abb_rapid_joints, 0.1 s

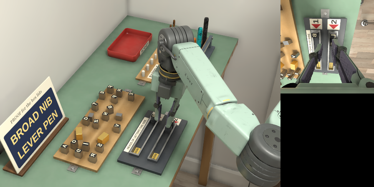R joints -58 94 75 132 80 95 43, 584 -57 867, 7 -4 -100, -88 46 -8, 23. Torso joints 601. Base. Camera 753 870 1685, -9 -78 -62, -99 10 1
MoveAbsJ [-58.4,94.2,75.3,132.1,80.1,94.9,42.7], vmax, fine, tool0;
g_MoveTo 23.5;
Set_torso [600.7];
Set_base [0.0,0.0,0.0];

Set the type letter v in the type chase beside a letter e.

MoveAbsJ [-53.1,95.2,77.6,120.5,80.9,95.8,48.1], vmax, fine, tool0;
